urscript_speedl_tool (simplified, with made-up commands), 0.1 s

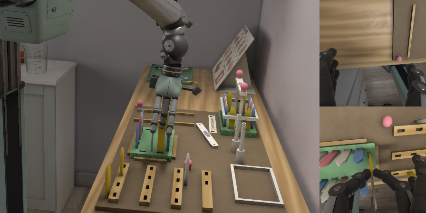R 42 499 1322, -9 99 -10, -6 -11 -99, 0, tips 0 -11 144, 23 79 145, 0 6 146, -23 78 145. L 57 403 1909, 0 100 0, -24 0 -97, 126, tips 0 76 145, 23 -74 147, 0 -74 147, -23 -74 147. Base. Camera 631, 2 32 95, 100 -7 0

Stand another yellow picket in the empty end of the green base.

right: speedl(in_tool([0.007, -0.001, 0.020, 0.00, 0.00, 0.00]), a=5)
right: rq_move(255)
right: set_thumb([0.000, 0.000, 0.000])
right: set_index([0.000, 0.000, 0.000])
right: set_middle([0.000, 0.000, 0.000])
right: set_ring([0.000, 0.000, 0.000])
left: speedl(in_tool([0.000, 0.000, 0.000, 0.00, 0.00, 0.00]), a=5)
left: rq_move(0)
left: set_thumb([0.000, 0.000, 0.000])
left: set_index([0.000, 0.000, 0.000])
left: set_middle([0.000, 0.000, 0.000])
left: set_ring([0.000, 0.000, 0.000])
set_base([0.000, 0.000, 0.00])
